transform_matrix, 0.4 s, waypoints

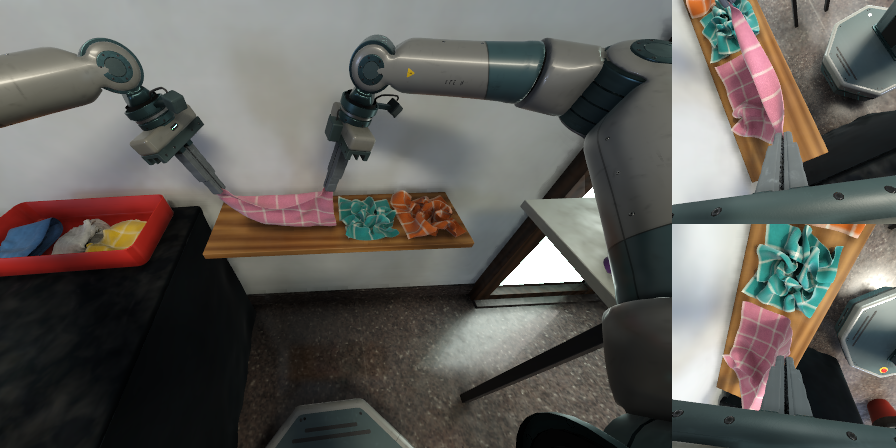R 602 -40 174, 7 28 -96, -97 -19 -13, 2. L 620 226 173, 3 -29 -96, -94 31 -12, 2. Base. Head -6 46. Camera 136 -7 523, 69 -7 -72, -10 -100 0
right matrix: 0.213 -0.975 0.070 0.602 -0.941 -0.185 0.283 -0.040 -0.262 -0.126 -0.957 0.174; gripper: 0.002
left matrix: -0.335 -0.942 0.030 0.620 -0.905 0.313 -0.288 0.226 0.262 -0.124 -0.957 0.173; gripper: 0.002
base: 0.000 0.000 0.000
head: -0.099 0.799

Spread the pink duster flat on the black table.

right matrix: 0.039 -0.990 0.136 0.603 -0.940 0.010 0.341 -0.038 -0.339 -0.141 -0.930 0.240; gripper: 0.000
left matrix: -0.159 -0.983 0.088 0.621 -0.926 0.118 -0.357 0.229 0.341 -0.139 -0.930 0.239; gripper: 0.004
